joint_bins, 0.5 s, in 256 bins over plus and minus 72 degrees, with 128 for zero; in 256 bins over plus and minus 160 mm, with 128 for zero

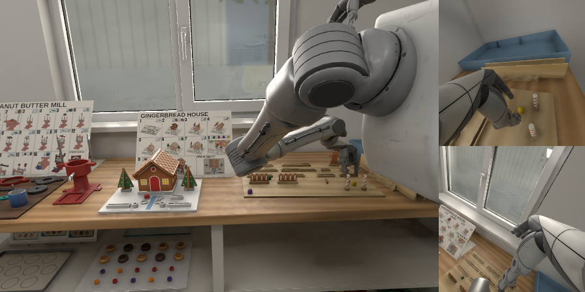R joints 97 57 -41 109 -103 93 -106, 539 -57 1395, 17 28 -94, 98 4 19, 104, tips 9 -10 133, 25 112 135, 7 113 135, -11 113 131. L joints 48 18 -60 102 60 -61 19, 506 -152 906, -30 -15 -94, -41 91 -2, 22, tips 14 -24 134, 16 -78 136, 7 -47 80, -11 -43 71. Torso joints 789. Base. Camera -308 477 1281, 95 -15 -27, -16 -99 -2

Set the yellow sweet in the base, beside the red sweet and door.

128 128 128 128 128 128 128 255 128 128 128 128 128 128 128 128 128 128 128 128 128 128 128 128 128 128 128 55 128 128 128 128 128 128 128 128 128 128 128 128 128 128 128 128
